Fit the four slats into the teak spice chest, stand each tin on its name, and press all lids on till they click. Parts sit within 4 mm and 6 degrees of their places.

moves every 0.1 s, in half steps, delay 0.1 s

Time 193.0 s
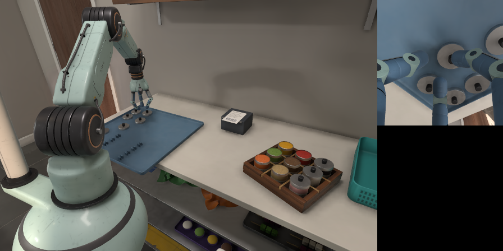C530 R426626525500600499403500523031t500476647i520511646m479512646e426521450

R476548524
R491530509
hold
hold
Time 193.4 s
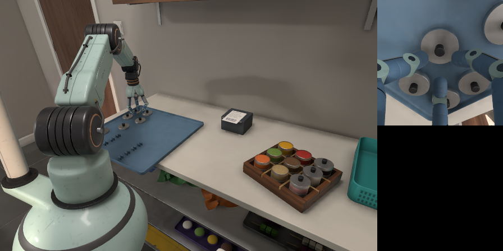C530 R420635532500600499403500523031t500476647i520511646m479512646e423531455

hold
R502524500
R502548500502500500500t500504498i495498498m505497498
R500552500t500505500i497498500m504498500
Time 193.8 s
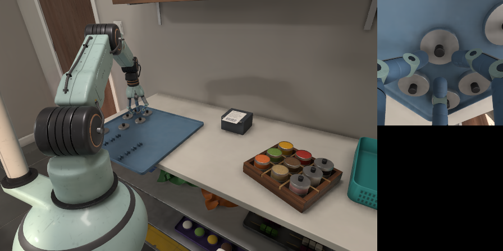C530 R420637531500600500403500523031t500476647i520511646m479512646e423532456

R500538500t500511500i491495500m509495500
R500520500t500507501i494496501m506497501
Rt500506498i492495497m508495497
R500500500t500511494i484491491m516491491
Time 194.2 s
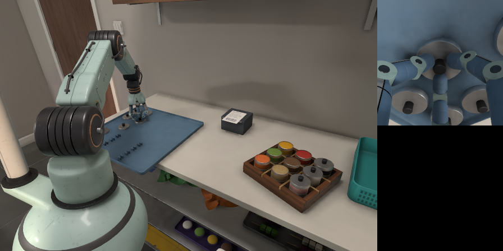C530 R420646532500600500403500523015t500485647i514508646m486508647e423537458

Rt500516491i480489487m521488486
R500496500t500512494i486492492m515491491
R500474500t500509496i489494494m512493493
R504450496m512492493
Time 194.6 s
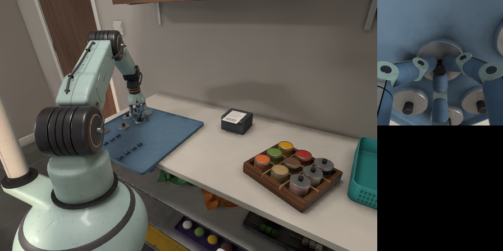C530 R420646531500600500403500523010t500487645i511506645m489507645e423536457

R524432484
R545424470
R566432458
R579450450t500510495i487494493m513492492
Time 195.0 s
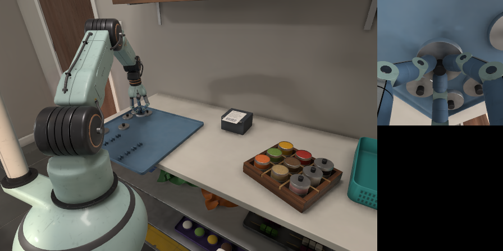C530 R425632528500600501403500523010t500487646i511506645m488507645e426525452

R588466444498502500500t500512493i485493491m515490490
R590474443t500510495i488495494m512492493
R590482443
R592488441
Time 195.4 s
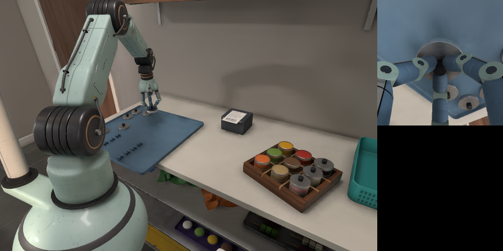C530 R444623517500600501403499524010t500487645i511506645m488507645e435513444

R592494441t500509495
R594496441
R594498441t500510495i487493493m514491492
R592498441t500509495i489494493m512492492
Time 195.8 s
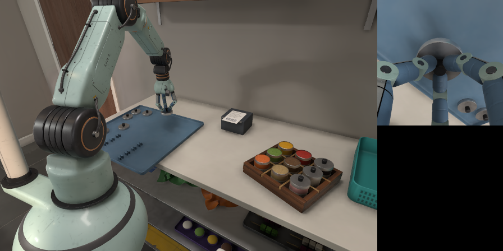C530 R464622504499600501403499524010t500487645i511506645m488507646e444506436

R592500441
R592500441
R592500441498502498500
R592500441
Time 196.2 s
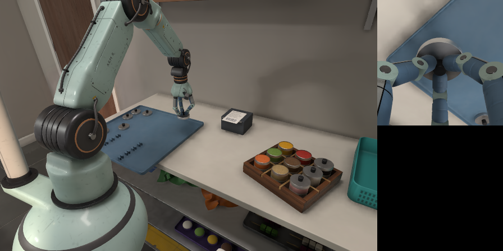C530 R484621490499600501403499524010t500487645i511506645m488506645e454504430

R592500441
R592500441m512492493
R592500441
R592500441
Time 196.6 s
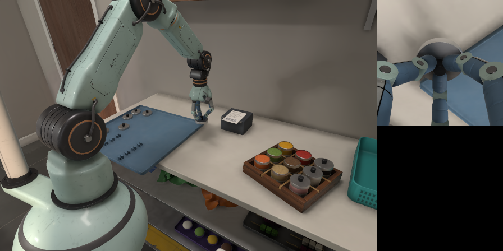C530 R505621477500600500403499525010t500487645i511506645m488506645e463504424

R592500441
R592500443
R592500441
R594500439
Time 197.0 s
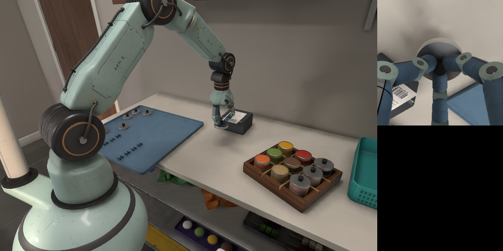C530 R525621464499600500403499525010t500487645i511506645m488506645e473506418

R594500441i489495494m512491493
R592500441
R592500439
R592500441500502498500
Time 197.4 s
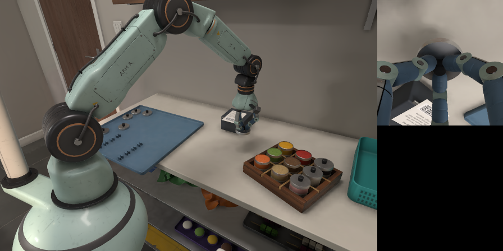C530 R548621450499600500403499525010t500487645i511506645m488506645e486514411

R592502443
R592502441t500510495i488494493m513491492
R592502441
R592502441
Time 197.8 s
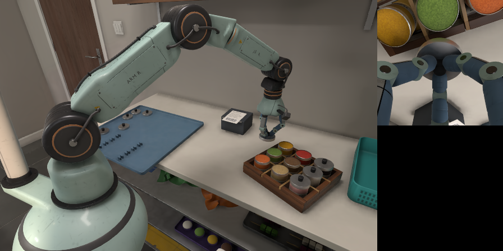C530 R566622438499600501403499526010t500487645i511506645m488506645e495521406

R590504443
R586508446t500512494i486493492m515490490
R566512458t500513493i484491490m517488488
R545512472t500514493i483491490m518488488
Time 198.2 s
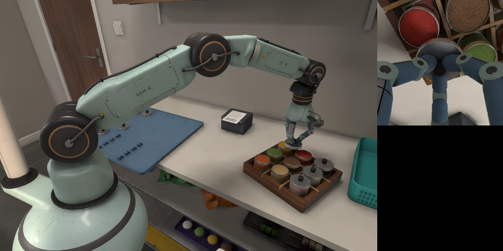C530 R586623426499600501403499526010t500487645i511506645m488506645e506538400

R523508486t500512494i486493492m515490490
Rt500509496i490495495m512492493
hold
hold
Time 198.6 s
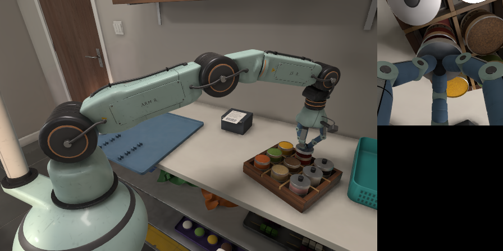C530 R592625422500600501403500526010t500487645i511506645m488506645e510548397

R500512498498500498500t500510495i489494494
R502522498498500496500
R502522500
R500516500
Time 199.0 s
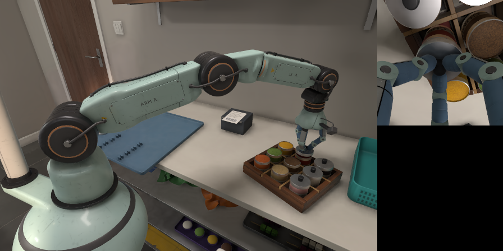C530 R592627421501600500403501526010t500487645i511506645m488506645e510547397

R500514500
R500514500
R500518500
R500520500
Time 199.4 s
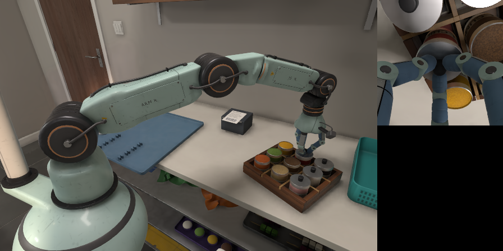C530 R592630421502600500403502526010t500487645i511506645m488506645e510548398

R500526500i488494493m513491492
R500532500t500512494i486493492m515489491
R500532500t500513493i483491489m518490489
R500530500t500514493i482490489m519489489
